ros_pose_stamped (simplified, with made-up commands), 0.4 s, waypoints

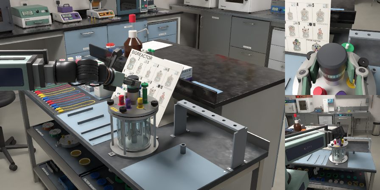R 661 -225 1064, 89 17 -42, 19 -98 0, 45. Base. Camera -18 -1214 1501, 55 75 -38, 80 -60 -2
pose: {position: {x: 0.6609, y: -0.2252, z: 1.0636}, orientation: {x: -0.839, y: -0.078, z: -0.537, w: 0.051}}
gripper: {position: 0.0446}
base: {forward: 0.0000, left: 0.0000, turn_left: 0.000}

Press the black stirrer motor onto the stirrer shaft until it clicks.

pose: {position: {x: 0.6609, y: -0.2250, z: 1.0468}, orientation: {x: -0.840, y: -0.079, z: -0.534, w: 0.054}}
gripper: {position: 0.0347}
base: {forward: -0.0001, left: 0.0003, turn_left: 0.000}
